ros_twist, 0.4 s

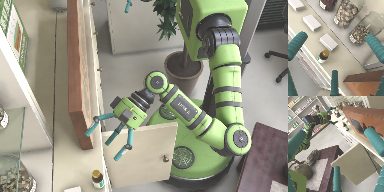R 369 -51 1144, 31 95 -7, 95 -32 -2, 102. L 474 464 1040, 73 52 -44, 64 -31 70, 102. Camera 424 866 1763, -10 -61 -79, -99 17 0

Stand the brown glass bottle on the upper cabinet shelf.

right_twist: {linear: {x: 0.000, y: 0.000, z: 0.000}, angular: {x: 0.00, y: 0.00, z: 0.00}}
right_gripper: {position: 0.102}
left_twist: {linear: {x: -0.034, y: -0.026, z: -0.103}, angular: {x: 0.20, y: 0.54, z: -0.30}}
left_gripper: {position: 0.102}
